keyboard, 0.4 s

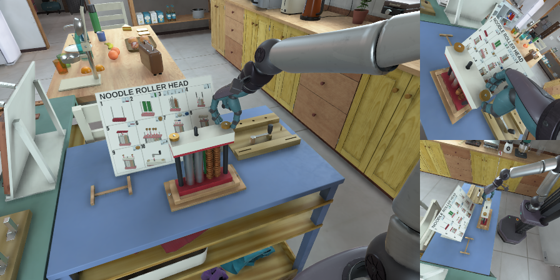R 36 404 606, 1 100 0, -79 1 62, 36, tips 15 21 124, 24 72 126, 7 73 125, -10 40 66, -21 39 60. Base. Camera 645, -2 61 79, 100 3 0

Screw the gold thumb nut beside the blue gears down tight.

> d1 r1 s9
